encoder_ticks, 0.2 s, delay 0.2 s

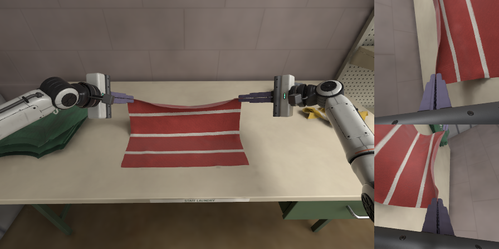R joints 56 23 -16 47 84 -65 -129, 741 -209 971, 57 72 -40, 57 1 82, 2. L joints 70 45 -70 81 62 -37 -61, 731 215 974, 77 -33 -55, -58 0 -82, 2. Torso joints 356. Base. Head 0 40. Camera 155 0 1335, 77 0 -64, 0 -100 0
2685,2313,1869,2583,3002,1304,585,2,2841,2561,1250,2968,2751,1629,1358,2,356,0,0,2048,2048,2503

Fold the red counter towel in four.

2764,2272,1870,2411,3006,1312,486,4,2842,2516,1245,2881,2788,1655,1296,4,356,0,0,2048,2048,2502
